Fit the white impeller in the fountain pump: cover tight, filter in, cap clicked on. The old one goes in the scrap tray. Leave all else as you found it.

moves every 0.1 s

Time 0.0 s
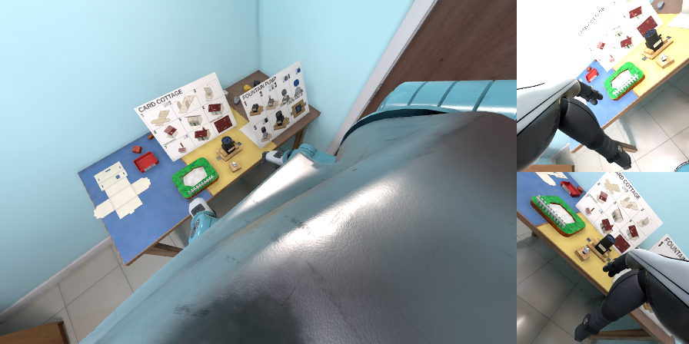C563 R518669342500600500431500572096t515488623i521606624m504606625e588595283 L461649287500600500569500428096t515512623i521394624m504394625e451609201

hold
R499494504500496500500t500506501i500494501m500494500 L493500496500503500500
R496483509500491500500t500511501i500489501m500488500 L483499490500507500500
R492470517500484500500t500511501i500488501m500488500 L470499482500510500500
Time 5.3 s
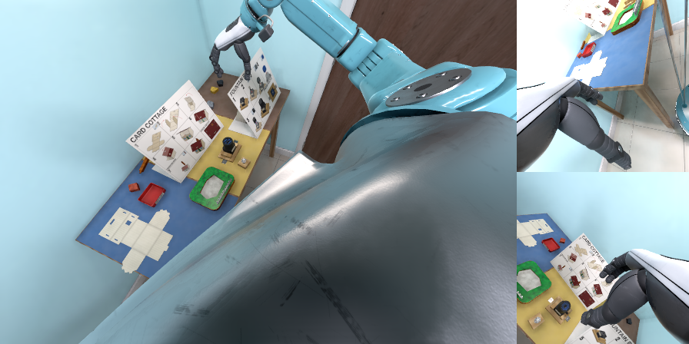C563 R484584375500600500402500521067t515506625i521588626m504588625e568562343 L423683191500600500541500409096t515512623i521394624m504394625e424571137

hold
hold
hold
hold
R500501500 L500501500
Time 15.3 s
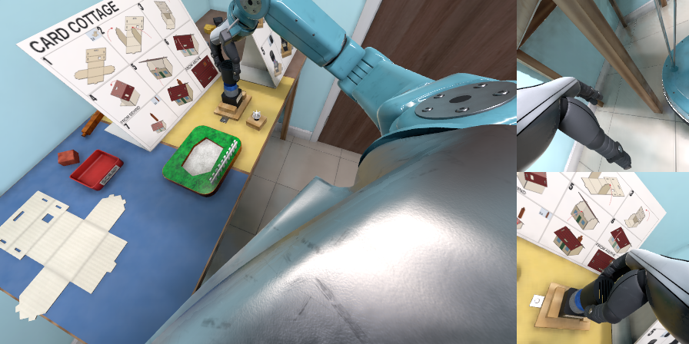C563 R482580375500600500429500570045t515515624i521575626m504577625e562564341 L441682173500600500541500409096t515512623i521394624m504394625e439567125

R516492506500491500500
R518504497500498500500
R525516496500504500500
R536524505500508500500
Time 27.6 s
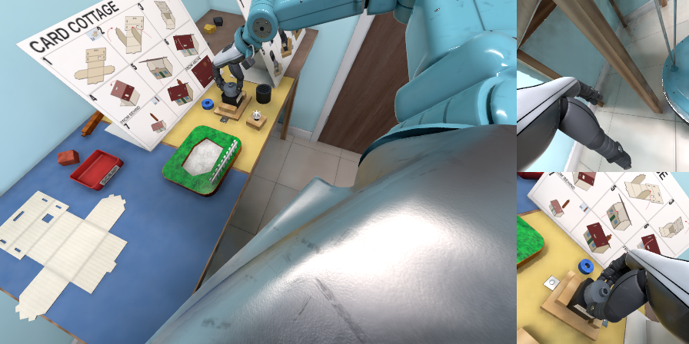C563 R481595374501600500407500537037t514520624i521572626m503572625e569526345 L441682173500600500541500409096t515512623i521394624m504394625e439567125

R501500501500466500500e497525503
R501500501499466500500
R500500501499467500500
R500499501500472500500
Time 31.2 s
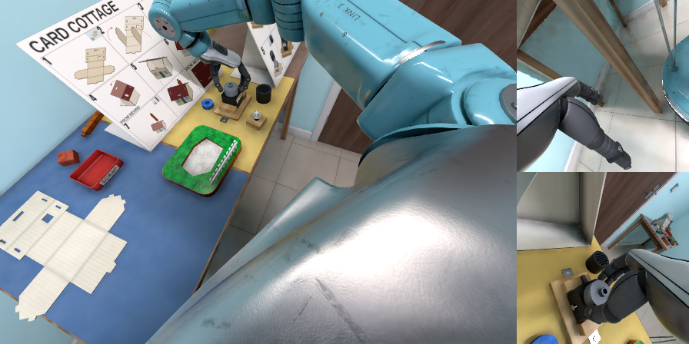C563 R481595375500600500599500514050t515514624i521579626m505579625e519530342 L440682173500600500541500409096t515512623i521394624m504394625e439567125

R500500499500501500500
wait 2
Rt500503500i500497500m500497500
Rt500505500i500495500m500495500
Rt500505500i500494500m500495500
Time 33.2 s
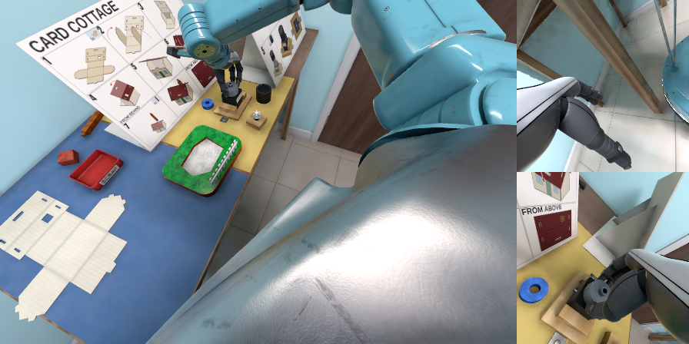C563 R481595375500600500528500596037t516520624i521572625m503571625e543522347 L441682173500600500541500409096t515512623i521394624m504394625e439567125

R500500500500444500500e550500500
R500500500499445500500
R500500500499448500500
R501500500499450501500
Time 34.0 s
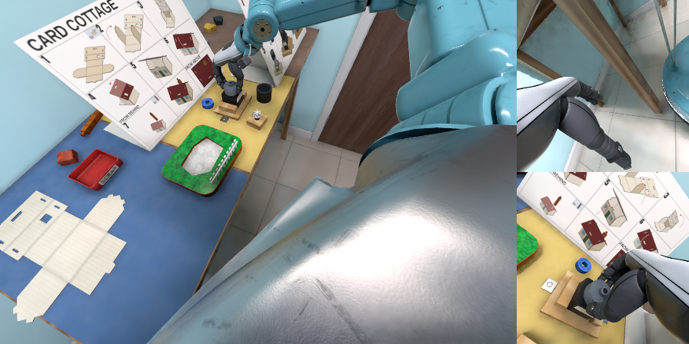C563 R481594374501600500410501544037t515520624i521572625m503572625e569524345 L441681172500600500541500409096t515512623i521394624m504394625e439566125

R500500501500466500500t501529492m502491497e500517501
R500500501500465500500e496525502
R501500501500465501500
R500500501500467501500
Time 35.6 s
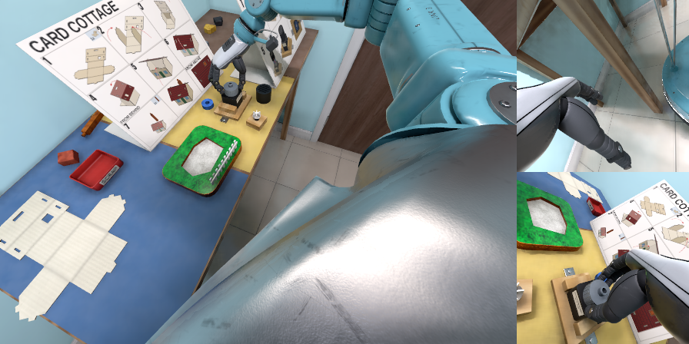C563 R481595375500600500402500481047t515515624i521577626m504576625e563535347 L441682173500600500541500409096t515512623i521394624m504394625e439567125

R500500500501535499500t500497500i500504500
R500500500500536500500t500499500
R499500500499536501500t500501500
R499500499500537501500
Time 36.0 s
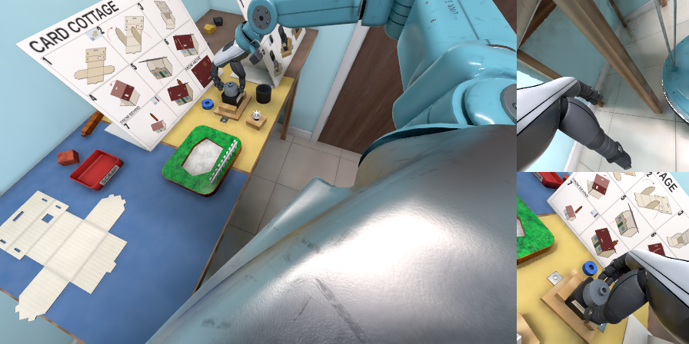C563 R481595375501600500406501533051t515513624i521580626m504579625e570532345 L441682173500600500541500409096t515512623i521394624m504394625e439567125

R500500499500537500500
R500500500500538500500
R499499502500543500500
R499499502501548501500
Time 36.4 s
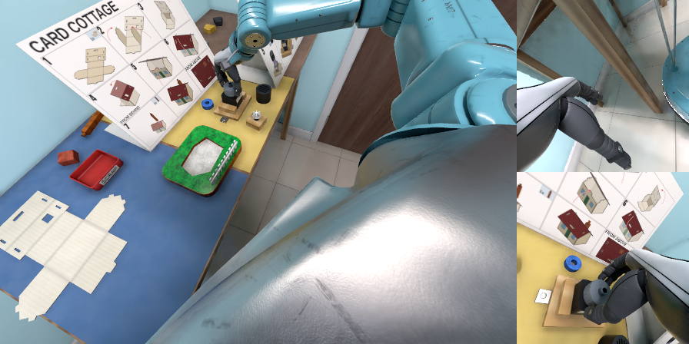C563 R481595375501600499440501580051t515514624i521580626m504579625e568531346 L441682173500600500541500409096t515512623i521394624m504394625e439567125

R499500501501552500500e466498507
R500500501500554500500
R500500501500555500500
R500501501500555499500i500499500e449502502
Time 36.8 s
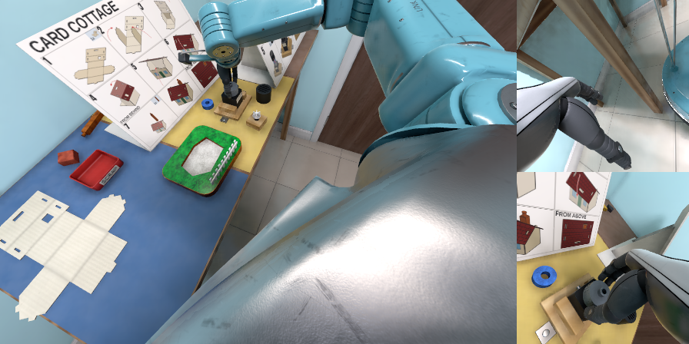C563 R481595375499600500514500599051t515514624i521580626m504579625e552531348 L441682173500600500541500409096t515512623i521394624m504394625e439567125

R500501500500556499500
R500500500500556499500e451505495
R501501499499555499500e453500492
R501501498499552499500e455490489
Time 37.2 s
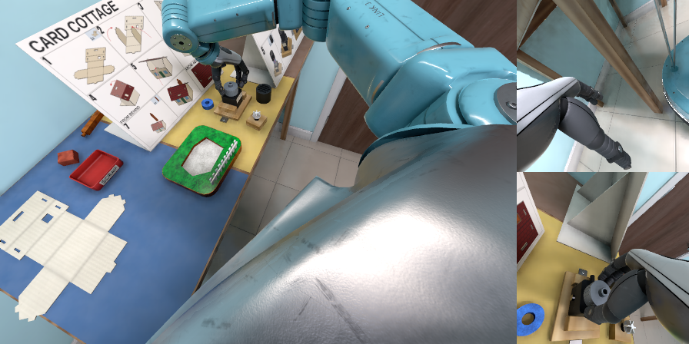C563 R481595375499600500575501566050t515514624i521579626m504579625e532532347 L441682173500600500541500409096t515512623i521394624m504394625e439567125

R500500499500545499500e461488488
R500498500500535500500
R500499500500520500500
hold
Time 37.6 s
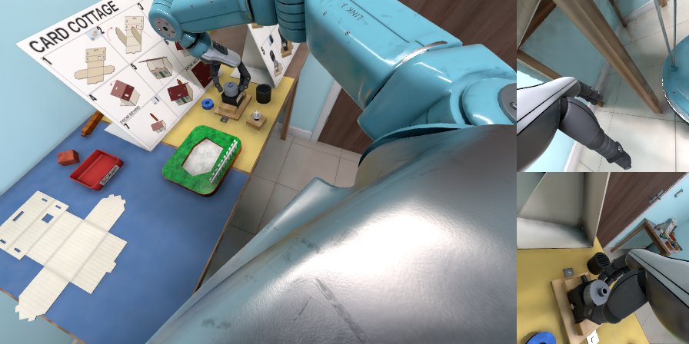C563 R481595375500600500598500520050t515514624i521579626m504579625e520530343 L441682173500600500541500409096t515512623i521394624m504394625e439567125

hold
hold
Rt500505500i500494500m500495500
hold
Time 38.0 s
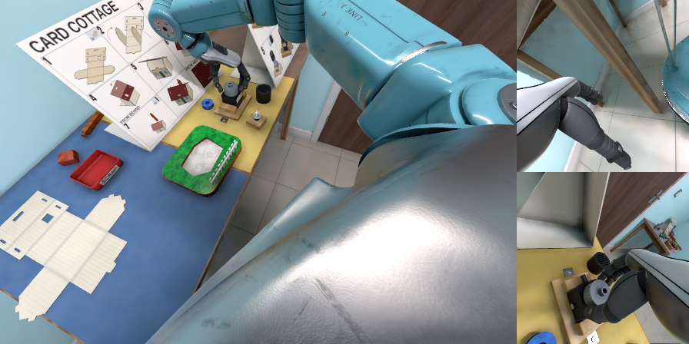C563 R481595375500600500598500519045t515516624i521576626m504577625e520531343 L441682173500600500541500409096t515512623i521394624m504394625e439567125

Rt500505500i500494500m500495500
Rt500504500i500493500m500495500
Rt500499500i500498499m500495500
Rt501504500i500495499m500499500
Rt501516497i500489497m500497498
Rt502527493i499482495m500493497
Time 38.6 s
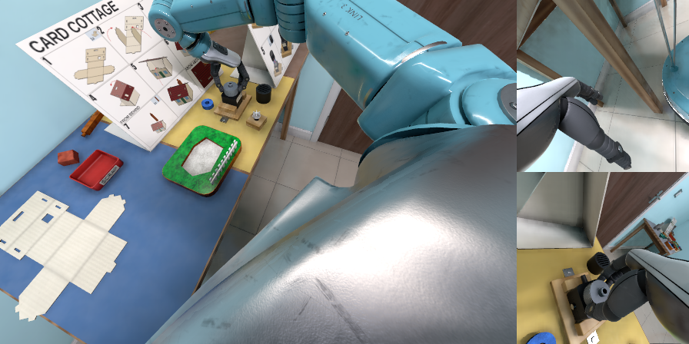C563 R481595375500600500598500520038t515519624i521572625m504573625e520531343 L441682173500600500541500409096t515512623i521394624m504394625e439567125

R500500500500495500500t502530491i499480494m500491497
R500500500500483500500i499479494m500490497e510491503
R500500500500469500500
R500499500500457500500t502528492
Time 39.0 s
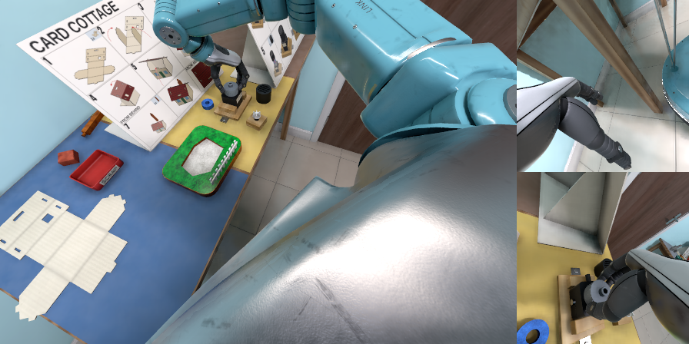C563 R481595375500600500587500550037t515520624i521572625m504572625e524528344 L441682173500600500541500409096t515512623i521394624m504394625e439567125

R500500500500450500500
R500500500500447500500e540487507
R500500500500446500500
R500500500500445500500
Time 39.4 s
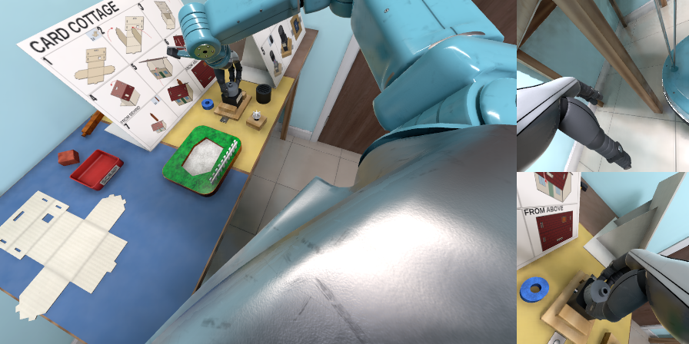C563 R481595375500600500526500596037t515520624i521572625m504572625e541523347 L441682173500600500541500409096t515512623i521394624m504394625e439567125

R500500500499445500500e550499501
R501500500499446500500
R501500500500447501500e546501495
R501500500500449501500
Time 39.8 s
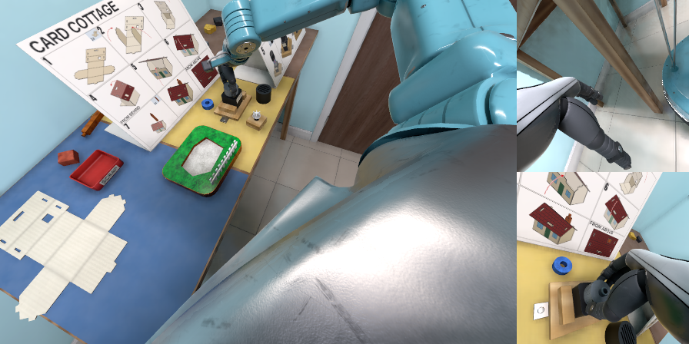C563 R480595375501600500450500586037t515520624i521572625m504572625e560524347 L440682173500600500541500409096t515512623i521394624m504394625e439567125

R501500500499453500500
R501500500499459500500
R501500500500463501500
R501500501500466501500
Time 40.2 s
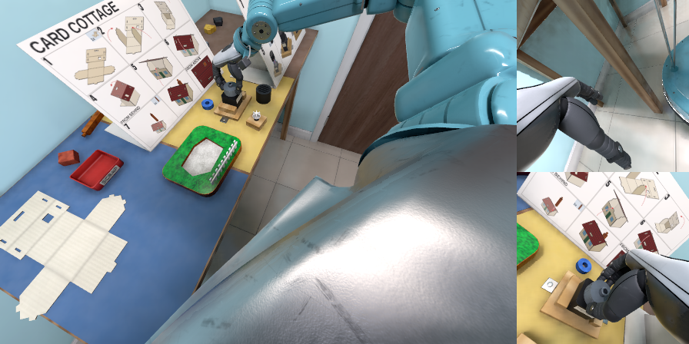C563 R481595374501600500413501548037t515520624i521572625m504572625e569525345 L440682173500600500541500409096t515512623i521394624m504394625e439567125

R501500501500466500500e499515502
R501500502500465500500e497524503
R501500502499465500500e492526503
R500499501500467500500
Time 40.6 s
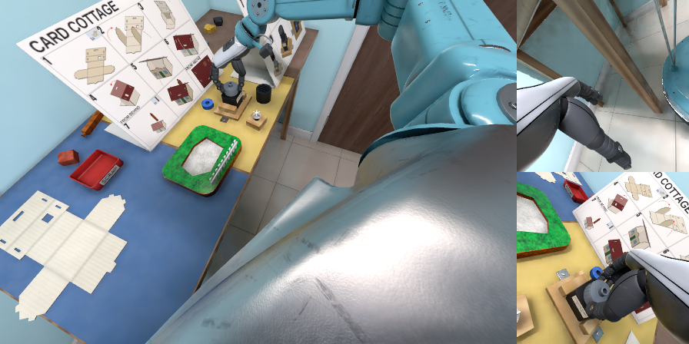C563 R481595374501600500400501500037t516520624i521572625m504572625e567533346 L441682173500600500541500409096t515512623i521394624m504394625e439567125

R500499501500470501500
R500499500500480500500
R500498501
R500497501
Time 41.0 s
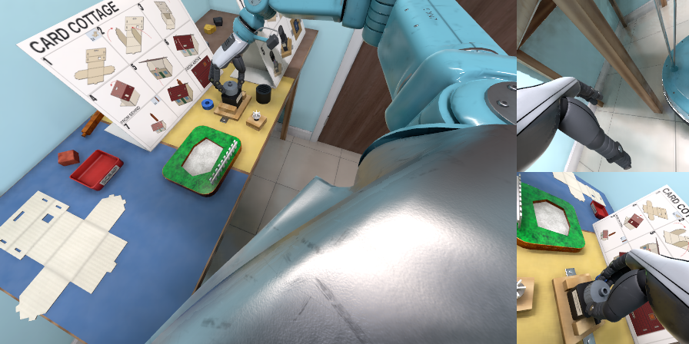C563 R481594375500600500404500471037t515520624i521572625m504572625e562536347 L440682173500600500541500409096t515512623i521394624m504394625e439567125

R500498500500500500500
hold
hold
R500493500
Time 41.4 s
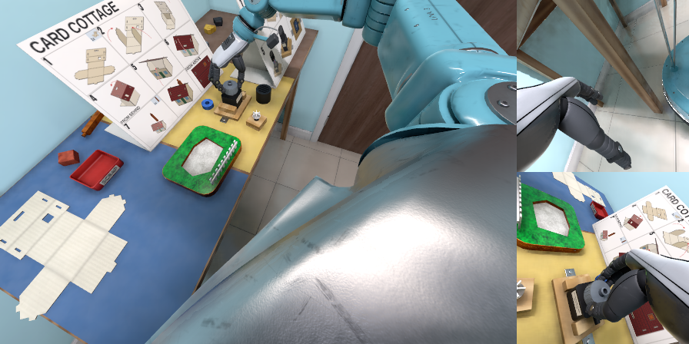C563 R481594374500600500404500471037t515520624i521572625m504572625e562536347 L440682173500600500541500409096t515512623i521394624m504394625e439567125

R501485500t501525493i499482495m501492498
R506479499500503500500t500523494i499483496m501493498
R514480497500506500500t500521495i499485496
R528488493500510500500t501520496i499486497
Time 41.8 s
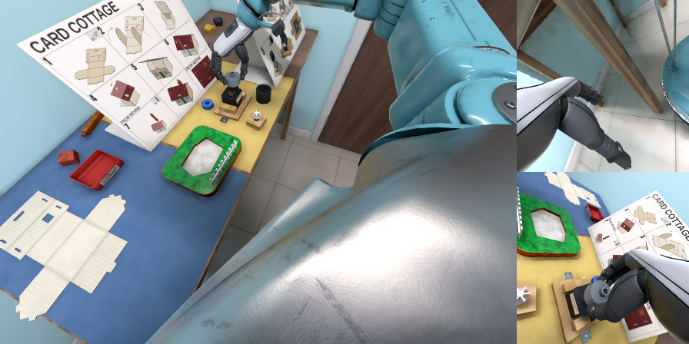C563 R485586374500600500403500477037t513520624i521572625m504573625e567533346 L441682173500600500541500409096t515512623i521394624m504394625e439567125

R540500489500514500500t502519496m500494499
R544513488500521500500t503518496i500487497
R541523489499526500500
R534533492499526500500
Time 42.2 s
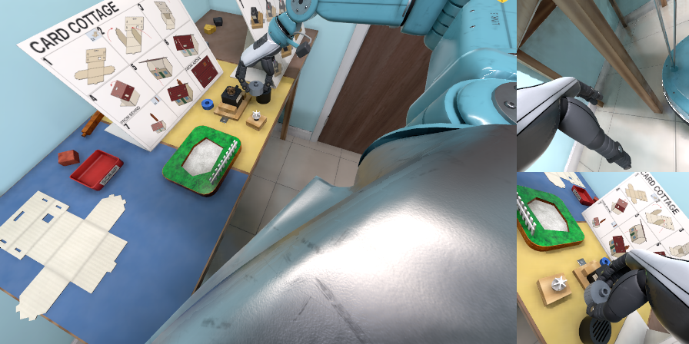C563 R501591369500600500400500504038t514519624i521571626m504573625e587534338 L440682173500600500541500409096t515512623i521394624m504394625e439567126

R526538494499522500500t502517496i499488497
R515536496500515500500
R506530499500508500500t502517497
R501523500
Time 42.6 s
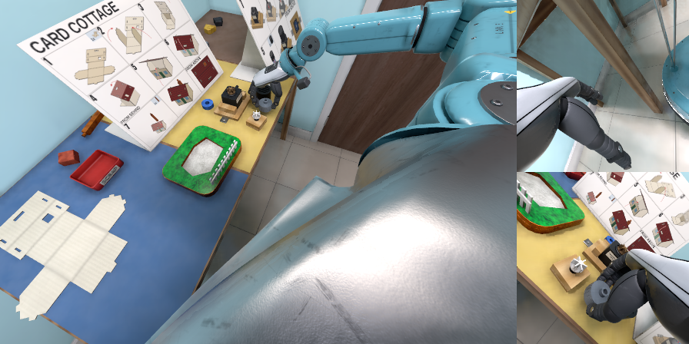C563 R508606368500600500404500528038t514519624i521571625m504572625e594536333 L440682173500600500541500409096t515512623i521394624m504394625e439567125

R500517500
R500509500i499489498
hold
hold
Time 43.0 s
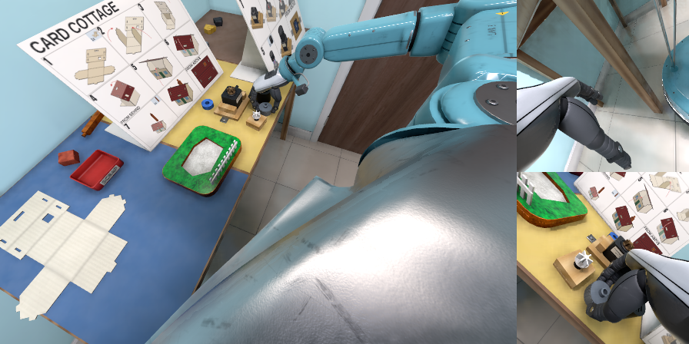C563 R508610368500600500404500528038t514519624i521571626m504572625e593537334 L440682173500600500541500409096t515512623i521394624m504394625e439567126

R500500500500501500500t502513498i500491498m500496499
R500500500500502500500t501505500i500497500m500499500
R500500500500502500500t500499500i500501500m500501500
R500499500t500499500
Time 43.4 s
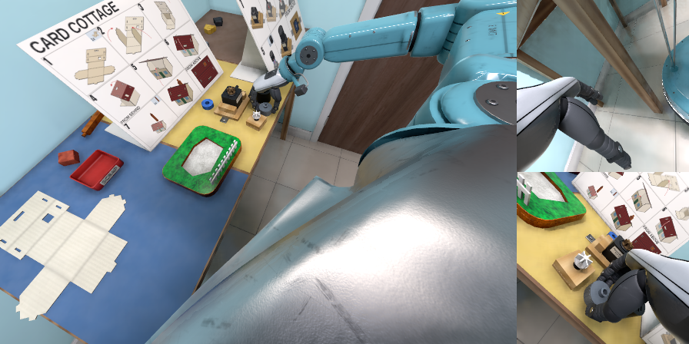C563 R508609368500600500405500530041t514517624i521572626m504573625e593537334 L440682173500600500541500409096t515512623i521394624m504394625e439567125

R500491500t500499500i500502500m500502500
R499481501500498500500t500498500i500502500m500503500
R498469501500499500500t500495500i500507500m500506500
R493462502500501500500t501497500
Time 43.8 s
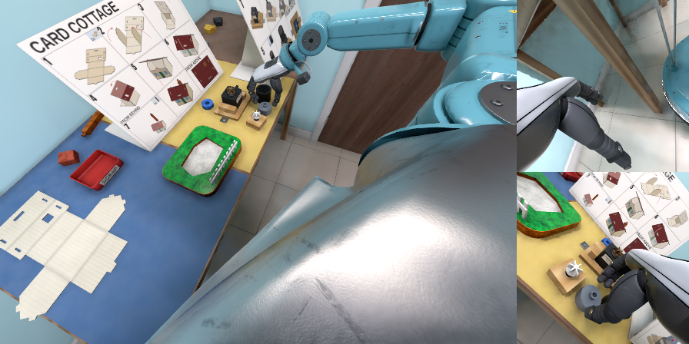C563 R508602368500600500404500529047t514514624i521576626m504576625e594536333 L440682173500600500541500409096t515512623i521394624m504394625e439567125

R477462506500506500500t501500500
R459468510500509500500i500501500
R449479511500505499500e456492526
R448490510500497500500e453491524
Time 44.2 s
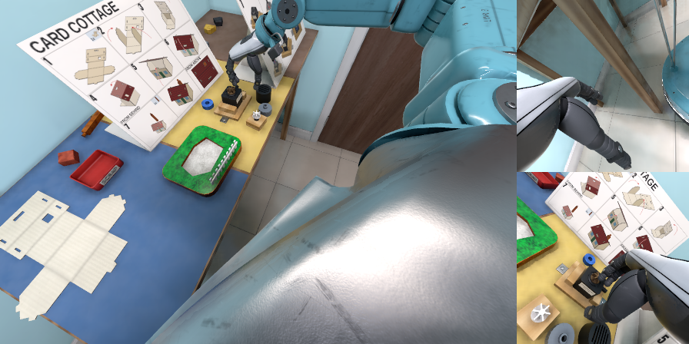C563 R490588372501600500407501536050t515514624i521580626m504579625e583534340 L441682173500600500541500409096t515512623i521394624m504394625e439567125

R460503508500493500500
R475514506500493500500
R488518504
R496516502
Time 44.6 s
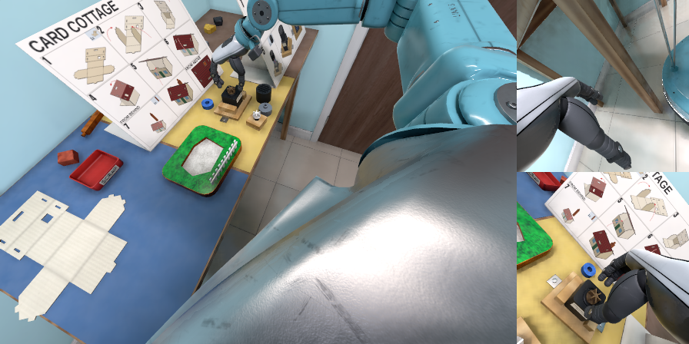C563 R481592374501600499404501529050t515514624i521580626m504580625e571533345 L441682173500600500541500409096t515512623i521394624m504394625e439567125

R500510500
hold
hold
hold
Rt500505500i500494500m500495500
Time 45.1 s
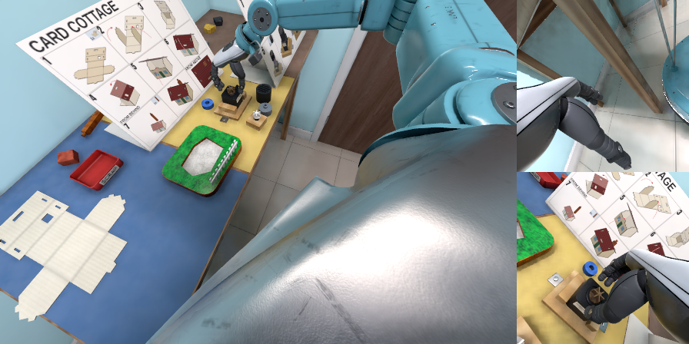C563 R481595374500600500404501529050t515514624i521579626m504579625e571534345 L441682173500600500541500409096t515512623i521394624m504394625e439567125

hold
Rt500505500i500494500m500495500
Rt500504500i500493500m500495500
Rt500504500i500493500m500495500
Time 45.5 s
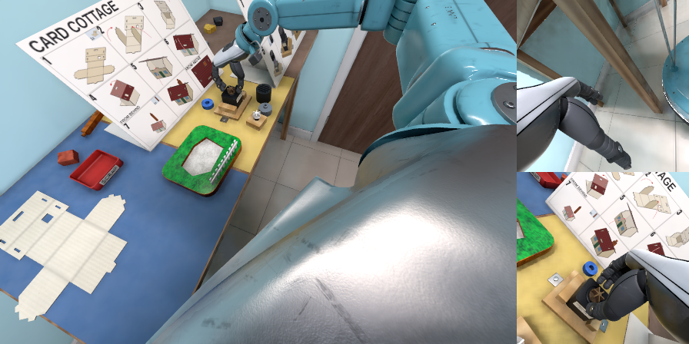C563 R481595374500600500404501529036t515520625i521570626m504572625e571534345 L441682173500600500541500409096t515512623i521394624m504394625e439567125

Rt500504500i500493500m500495500
Rt500505500i500493500m500495500
Rt500505500i500493500m500495500
Rt500505500i500493500m500494500
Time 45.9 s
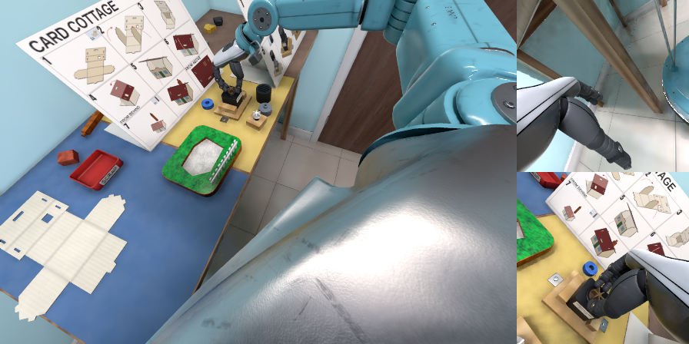C563 R481595374500600500404501529025t515525625i521563626m504567626e571534345 L441682173500600500541500409096t515512623i521394624m504394625e439567125

Rt500505500i500492500m500494500
Rt500505500i500498499m500494500
R500501500t500501500m500494500
Rt500504499i500492498m500499499
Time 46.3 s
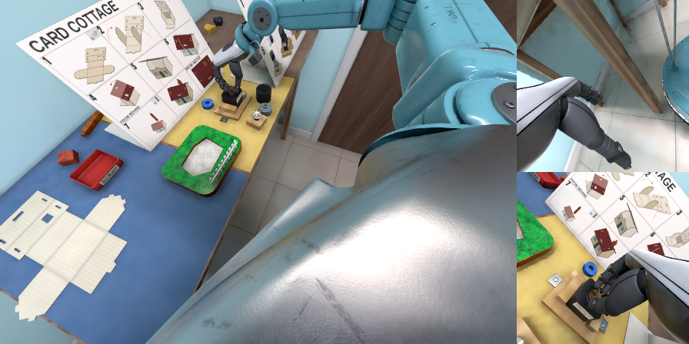C563 R481595374500600500404500529017t515528625i521560626m504560626e571534345 L441682173500600500541500409096t515512623i521394624m504394625e439567125

Rt501509497i499488497m500498498
Rt501512497i499488497m500497498
Rt500509498i499493498
R501495500t500508498i499492497
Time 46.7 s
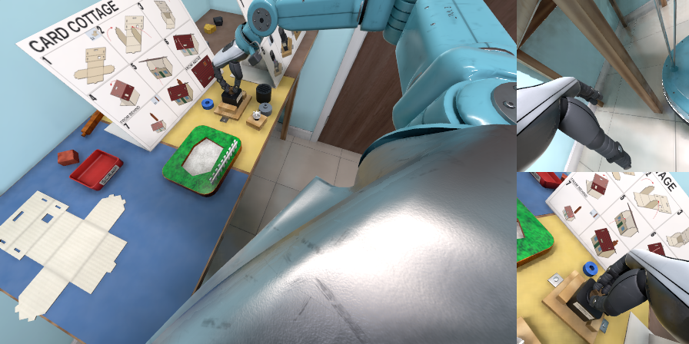C563 R481595374500600500404501529011t516532624i521555626m504560625e571534345 L441682173500600500541500409096t515512623i521394624m504394625e439567125

R501487500
R500478500t500509498i500491497
R499470498t500508498
R494470489i500492497
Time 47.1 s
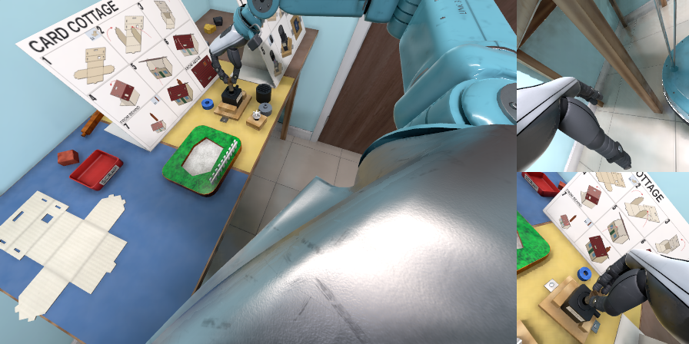C563 R481586374500600500404500529011t515531624i521554626m504560625e572532345 L441682173500600500541500409096t515512623i521394624m504394625e439567125

R485476475500501500500
R477483462500502500500
R472489454500503500500t501510497e483490504
R470493451500504500500t501511497i499492497m501497499e476489505
